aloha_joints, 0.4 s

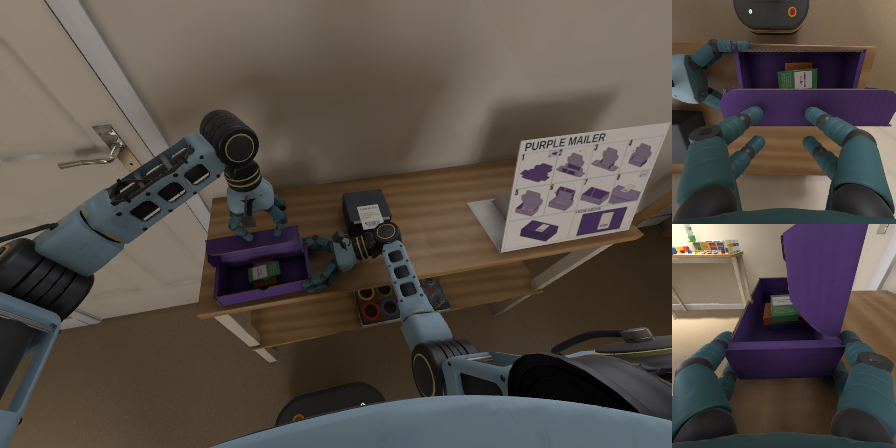R joints 10 -8 5 75 64 -90 -7, 448 -1 831, 2 96 -29, 100 -2 0, 108, tips 18 -59 131, 19 65 130, -19 62 131, -19 -59 132. L joints 69 24 -68 90 71 -103 -29, 485 77 971, -2 0 -100, 0 100 0, 43, tips 19 30 131, 19 -30 131, -19 -30 131, -19 30 131. Torso joints 732. Base. Head -12 53. Camera 126 -15 1424, 59 -12 -80, -20 -98 0
[1.202, 0.417, -1.185, 1.574, 1.248, -1.800, -0.514, 0.39, 0.019, 0.030, 0.131, 0.019, -0.030, 0.131, -0.019, -0.030, 0.131, -0.019, 0.030, 0.131, 0.170, -0.135, 0.088, 1.302, 1.124, -1.567, -0.113, 0.97, 0.018, -0.059, 0.131, 0.019, 0.065, 0.130, -0.019, 0.062, 0.131, -0.019, -0.059, 0.132, 0.732, 0.000, 0.000, 0.000, -0.201, 0.921]

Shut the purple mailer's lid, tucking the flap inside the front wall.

[1.114, 0.517, -1.240, 1.816, 1.120, -1.713, -0.386, 0.39, 0.019, 0.030, 0.131, 0.019, -0.030, 0.131, -0.019, -0.030, 0.131, -0.019, 0.030, 0.131, 0.173, -0.135, 0.089, 1.296, 1.124, -1.565, -0.115, 0.83, 0.019, -0.048, 0.133, 0.020, 0.047, 0.135, -0.019, 0.043, 0.135, -0.019, -0.044, 0.135, 0.731, 0.000, 0.000, 0.000, -0.200, 0.921]
